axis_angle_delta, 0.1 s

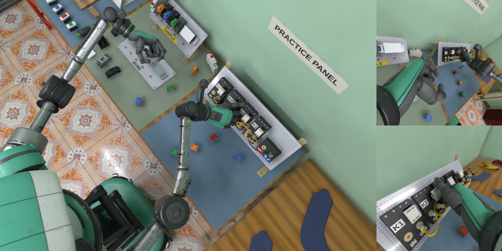R 747 -20 134, 57 14 -81, 37 -92 10, 0, tips 65 96 80, 22 54 80, 5 56 84, -12 52 78, -29 49 69. L 622 273 237, -37 -80 -47, -93 29 23, 12, tips 18 -28 106, 18 -66 108, 6 -44 74, -10 -40 66, -22 -39 60. Base. Camera 382 -212 1125, 19 23 -95, 76 -64 0

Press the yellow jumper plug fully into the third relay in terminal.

right position: -0.3 -0.1 -0.4; rotation: 0.66 -0.07 -0.75 2.4; thumb: -0.1 0.0 0.0; index: 0.0 0.0 0.0; middle: 0.0 -0.1 -0.1; ring: -0.1 -0.1 0.1; little: 0.0 0.0 0.0
left position: 0.0 -0.1 0.1; rotation: 0.84 -0.54 -0.05 0.1; gripper: 1.2; thumb: 0.0 0.0 0.0; index: 0.0 0.0 0.0; middle: 0.0 0.0 -0.1; ring: 0.0 0.0 0.0; little: 0.0 0.0 0.0
base: -0.1 0.0 -0.1
